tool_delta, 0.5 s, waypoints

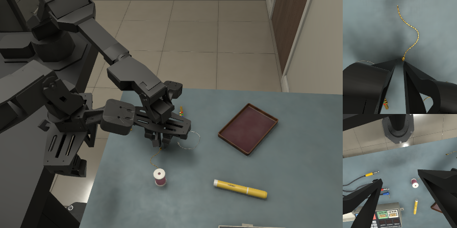R -191 451 274, 2 100 -2, 4 2 100, 66. L -63 617 413, 1 100 4, -93 0 37, 13. Camera 633, -5 77 64, 100 7 0

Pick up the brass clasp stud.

R500500500 L499502503499499500500
